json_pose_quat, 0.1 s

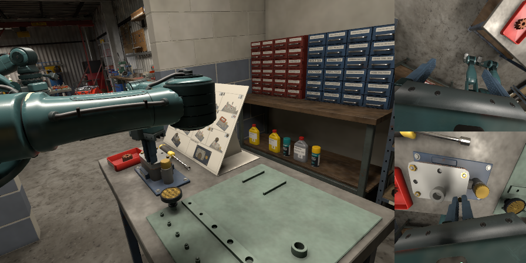R 435 -117 81, 0 -1 -100, -2 -100 1, 9. L 337 319 213, 0 0 -100, 0 -100 0, 110. Base. Camera 11 -631 376, 75 57 -33, 58 -81 -10
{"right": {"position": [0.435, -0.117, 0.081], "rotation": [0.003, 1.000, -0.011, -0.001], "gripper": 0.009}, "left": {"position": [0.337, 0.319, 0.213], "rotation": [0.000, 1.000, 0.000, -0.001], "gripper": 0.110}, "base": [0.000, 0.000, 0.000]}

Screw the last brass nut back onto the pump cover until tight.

{"right": {"position": [0.436, -0.118, 0.081], "rotation": [0.000, 0.961, -0.278, 0.002], "gripper": 0.000}, "left": {"position": [0.337, 0.319, 0.214]}}
